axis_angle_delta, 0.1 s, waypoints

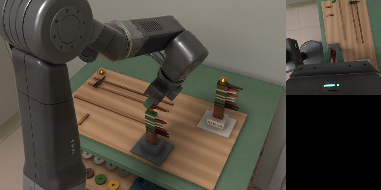R 470 -84 1038, 12 46 -88, 97 -25 0, 15. Base. Camera -165 -300 1655, 70 26 -66, 31 -95 -4

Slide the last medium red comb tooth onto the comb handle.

position: -0.1 0.0 -0.9; rotation: 0.36 -0.09 0.93 0.6; gripper: 0.0
base: 0.0 0.0 0.0
